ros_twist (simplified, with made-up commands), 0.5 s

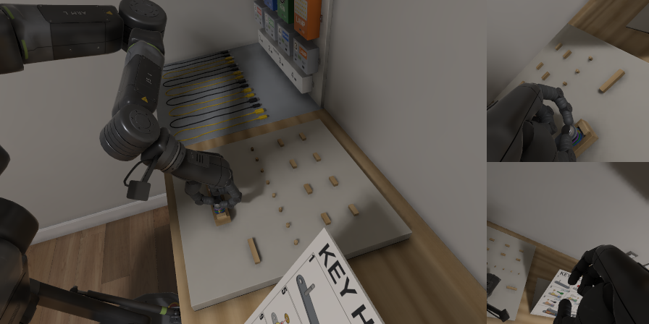R 298 46 563, 0 0 -100, 100 0 0, 11, tips 18 29 106, 17 65 108, 6 44 74, -10 40 66, -21 39 60. L 370 150 68, 0 0 -100, -100 -9 0, 2, tips 13 -35 106, 24 -58 108, 7 -45 70, -9 -41 63, -22 -40 57. Base. Camera 472 -204 533, -8 71 -70, 99 -1 -12

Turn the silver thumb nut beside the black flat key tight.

right_twist: {linear: {x: 0.000, y: 0.000, z: 0.000}, angular: {x: 0.00, y: 0.00, z: 0.00}}
right_gripper: {position: 0.011}
right_thumb: {thumb_x: 0.000, thumb_y: 0.000, thumb_z: 0.000}
right_index: {index_x: 0.000, index_y: 0.000, index_z: 0.000}
right_middle: {middle_x: 0.000, middle_y: 0.000, middle_z: 0.000}
right_ring: {ring_x: 0.000, ring_y: 0.000, ring_z: 0.000}
right_little: {little_x: 0.000, little_y: 0.000, little_z: 0.000}
left_twist: {linear: {x: 0.000, y: 0.000, z: 0.000}, angular: {x: 0.00, y: 0.00, z: 0.00}}
left_gripper: {position: 0.003}
left_thumb: {thumb_x: -0.015, thumb_y: 0.015, thumb_z: 0.005}
left_index: {index_x: 0.011, index_y: -0.017, index_z: 0.005}
left_middle: {middle_x: 0.000, middle_y: 0.000, middle_z: 0.000}
left_ring: {ring_x: 0.000, ring_y: 0.000, ring_z: 0.000}
left_little: {little_x: 0.000, little_y: 0.000, little_z: 0.000}
cmd_vel: {linear: {x: 0.000, y: 0.000}, angular: {z: 0.000}}
